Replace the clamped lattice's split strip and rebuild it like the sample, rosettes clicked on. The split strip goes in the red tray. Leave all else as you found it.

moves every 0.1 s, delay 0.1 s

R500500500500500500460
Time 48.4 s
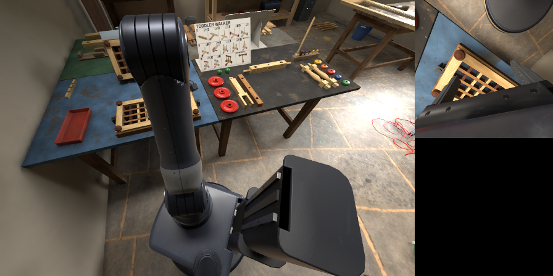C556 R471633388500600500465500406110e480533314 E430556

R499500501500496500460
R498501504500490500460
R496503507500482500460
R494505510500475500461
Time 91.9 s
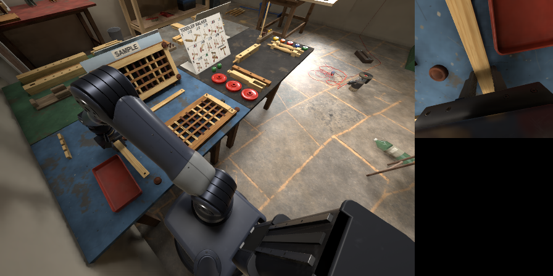C556 R390668349500600500433500426031e447556315 E454556

R501499499500501500514
hold
hold
hold
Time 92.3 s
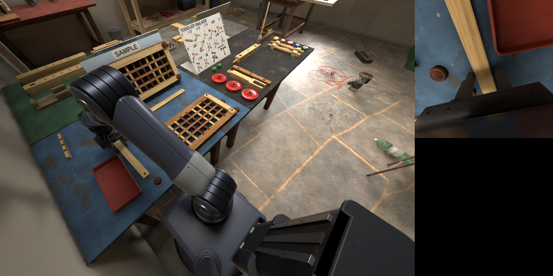C556 R390668348500600501432500427045e447556315 E454556

R501493500
R501483500
R506472500
R514465499
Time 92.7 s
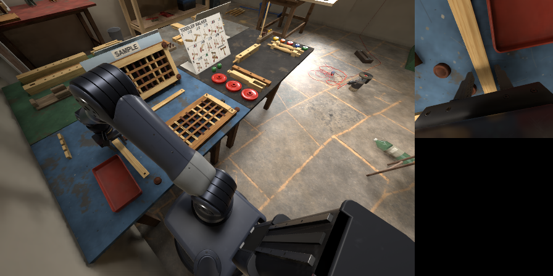C556 R391663348500600501432500427045e448554314 E454556

R526467497
R539477495
R547486495
R550494494
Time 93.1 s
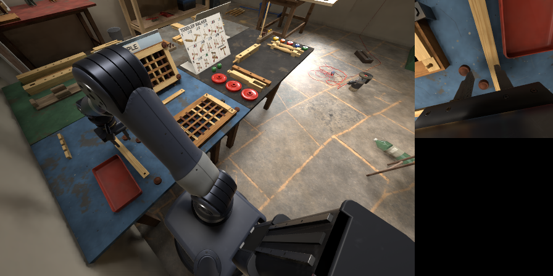C556 R403651347500600501432500427045e459544310 E454556

R550498494
R551499494
R551500494
R551500494
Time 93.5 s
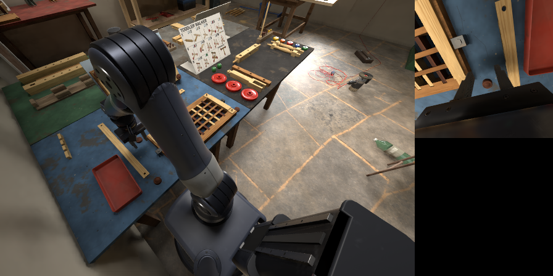C556 R425650344499600501432500427045e473535305 E454556

R550501494
R550503494
R541508496
R528516497
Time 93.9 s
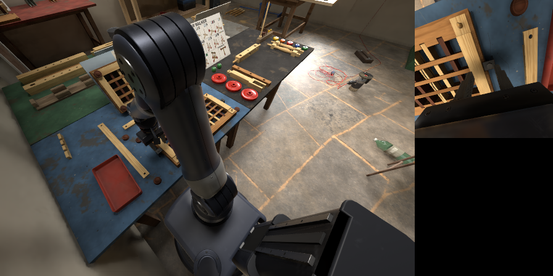C556 R447651342499600501432500427045e485530301 E454556

R514520498
R506517499
R502510500
R500504500
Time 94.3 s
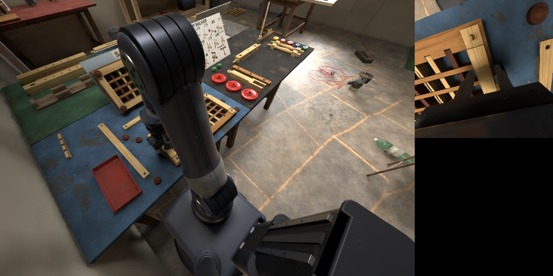C556 R452659341500600501432500427045e485531303 E454556

hold
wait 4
R500500501
hold
hold
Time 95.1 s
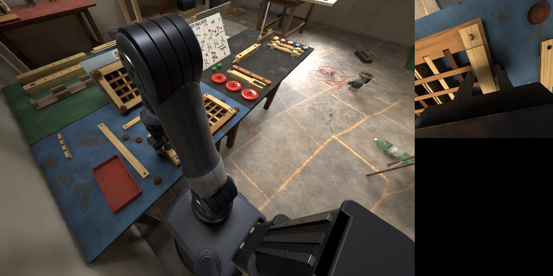C556 R452659341500600501432501427045e484531304 E454556

hold
R500499500499500500472
hold
hold
hold
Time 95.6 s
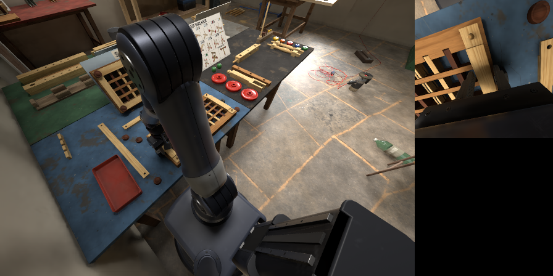C556 R452659341500600500432500427036e484532305 E454556

hold
R501500500
R501492500
R501479500
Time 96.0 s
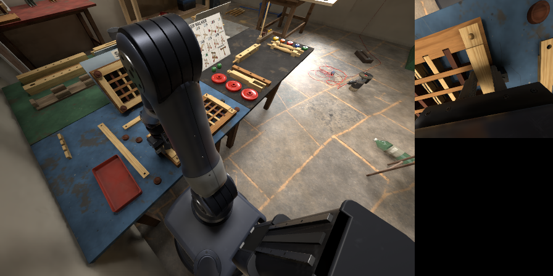C556 R452659341500600500432500427031e484532305 E454556

R500477499
R500488499
hold
hold
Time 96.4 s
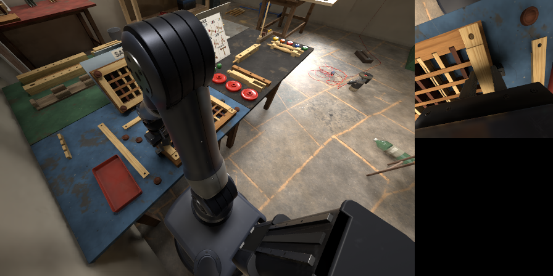C556 R452652341500600500432500427031e488529300 E454556

hold
R497490494
R491483485
R483489471501500500500
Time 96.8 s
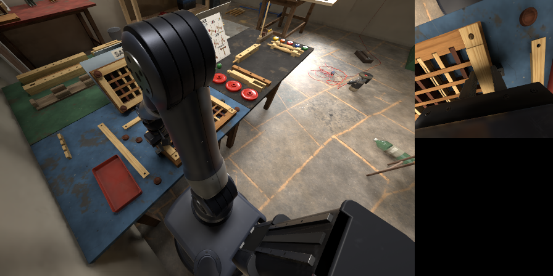C556 R451651340500600500432500427031e489529298 E454556

R478501462
R481518468
R489531481
R495537491
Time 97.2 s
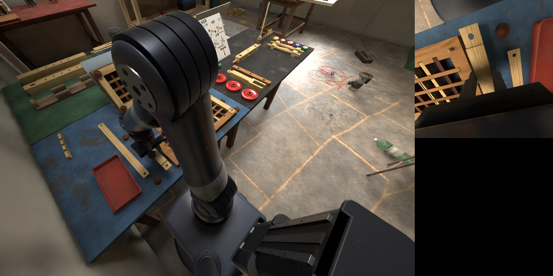C556 R443651327501600501432501427031e487528294 E454556

R499535498
R501525500
R501516500
R501507500
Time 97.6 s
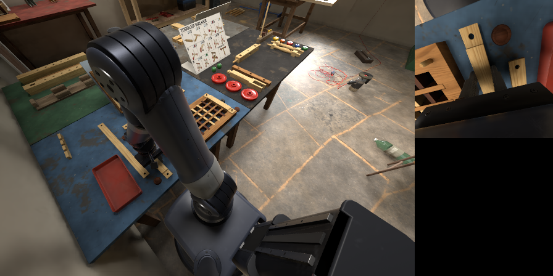C556 R442666324500600500432501427031e476533301 E454556

hold
hold
hold
R500501501500499500515
R500501501500499500514
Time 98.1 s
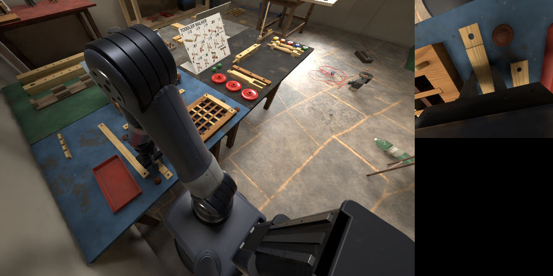C556 R442667324500600500432500427031e474534302 E454556

hold
hold
R500492500
R500480500
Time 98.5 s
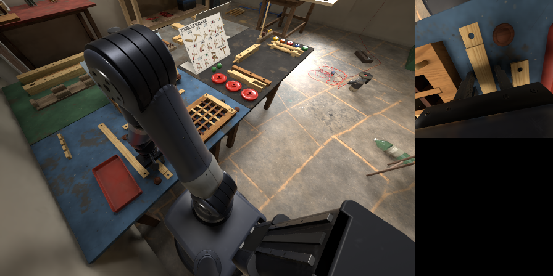C556 R442668325500600500432500426045e474534302 E454556

R503471502
R506466506
R514469515
R525479528
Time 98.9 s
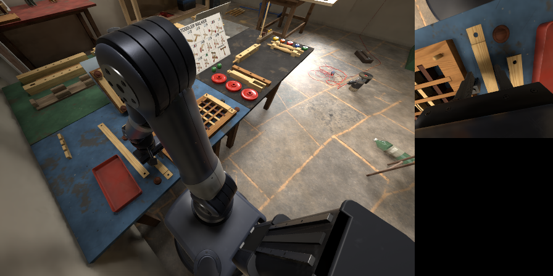C556 R443656326500600500432500426045e483530296 E454556

R532489537
R534496540
R535499540
R535500540
